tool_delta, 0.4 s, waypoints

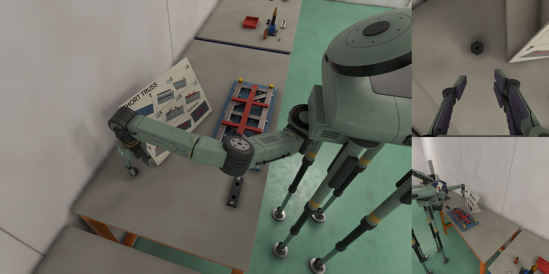R -257 811 555, 0 100 0, 69 0 73, 53. Base. Camera 919, 0 76 65, 100 0 0

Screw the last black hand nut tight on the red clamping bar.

R500500500 B505514494
